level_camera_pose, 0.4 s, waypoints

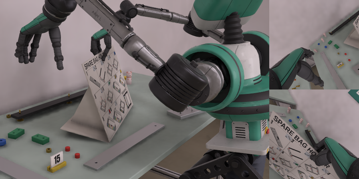R -123 304 1393, 0 100 1, -100 0 3, 0, tips 16 38 124, 22 51 125, 4 50 123, -13 48 122, -27 50 109. L -226 212 900, -1 100 0, 83 1 -56, 96, tips 15 10 124, 21 -103 125, 4 -104 125, -12 -104 122, -27 -100 104. Base. Camera 569, 1 30 96, 100 -4 0
R469576598500600501400500503000t500500500i500500500m500500500r500500500l500500500 L443553475499600500583501444096t500500500i500500500m500500500r500500500l500500500 B500500500

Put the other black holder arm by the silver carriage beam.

R480572596500600501400500503000t503536480i497481491m501495497r501496498l501499500 L444553475499600500583501444096i500500501l499497498
